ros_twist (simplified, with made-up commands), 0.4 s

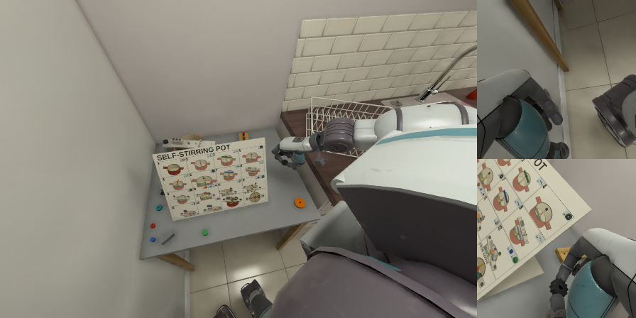R 338 -457 970, 2 1 -100, 98 21 2, 9, tips 24 37 132, 27 77 135, 9 55 79. L 78 221 561, -45 -1 -89, -89 0 45, 30, tips 21 -33 153, 30 -83 154, 6 -83 155. Base. Head -36 51. Camera 106 -45 1531, 51 -37 -78, -59 -81 0

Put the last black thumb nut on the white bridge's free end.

right_twist: {linear: {x: 0.087, y: -0.058, z: 0.003}, angular: {x: 0.00, y: 0.01, z: -0.66}}
right_gripper: {position: 0.000}
right_thumb: {thumb_x: 0.000, thumb_y: 0.000, thumb_z: 0.000}
right_index: {index_x: 0.000, index_y: 0.000, index_z: 0.000}
right_middle: {middle_x: 0.000, middle_y: 0.000, middle_z: 0.000}
left_twist: {linear: {x: 0.000, y: 0.000, z: 0.000}, angular: {x: 0.00, y: 0.00, z: 0.00}}
left_gripper: {position: 0.030}
left_thumb: {thumb_x: 0.000, thumb_y: 0.000, thumb_z: 0.000}
left_index: {index_x: 0.000, index_y: 0.000, index_z: 0.000}
left_middle: {middle_x: 0.000, middle_y: 0.000, middle_z: 0.000}
cmd_vel: {linear: {x: 0.000, y: 0.000}, angular: {z: 0.000}}
head: {pan: 0.00, tilt: 0.00}
